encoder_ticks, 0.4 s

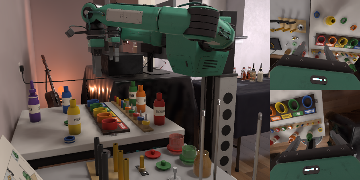R joints 100 48 -85 122 -78 97 -105, 465 -185 270, 0 0 -100, 0 -100 0, 110. L joints 97 44 -88 87 95 -97 39, 654 280 256, 0 0 -100, -7 -100 0, 68. Torso joints 620. Base. Camera 824 1175 368, -33 -92 -20, -94 34 -1
3183,2596,1086,3437,1163,3153,854,110,3154,2552,1047,3034,3127,941,2490,68,620,0,0,2048

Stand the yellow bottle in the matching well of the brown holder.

3183,2596,1086,3438,1163,3153,854,110,3100,2449,1039,2915,3089,986,2310,44,620,0,0,2048
